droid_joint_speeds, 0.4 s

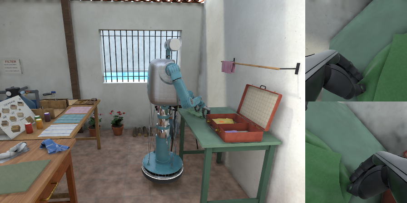R joints 24 16 -57 90 -4 -63 53, 436 -54 17, 1 0 -100, 99 14 1, 5, tips 15 36 124, 21 57 125, 4 54 125. L joints 19 28 -55 100 -6 -69 68, 417 148 17, 0 0 -100, -99 -13 0, 7, tips 15 -34 124, 21 -57 126, 4 -55 125. Torso joints 400. Base. Camera -273 -1755 682, 9 96 -27, 100 -9 0

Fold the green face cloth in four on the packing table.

[-0.01, 0.00, 0.00, 0.01, -0.01, 0.00, 0.00, 1.00, 0.001, 0.007, 0.000, 0.000, -0.016, 0.000, 0.000, -0.008, 0.000, -0.01, 0.00, 0.00, 0.01, -0.01, 0.00, 0.01, 1.00, 0.000, -0.011, 0.001, 0.000, 0.018, -0.001, 0.000, 0.015, 0.001, 0.000, 0.000, 0.000, 0.000]
